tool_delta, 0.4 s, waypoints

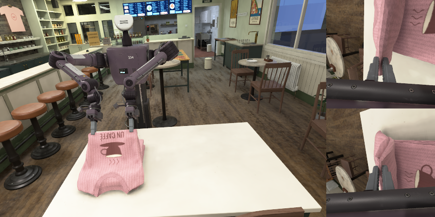R -420 524 872, 2 75 -66, -2 66 75, 7. L -209 523 877, 2 75 -66, -2 66 75, 8. Base. Camera 752, -3 42 91, 100 7 0

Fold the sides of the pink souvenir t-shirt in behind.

R500530501501500500501 L499530502502500500499 B500500500
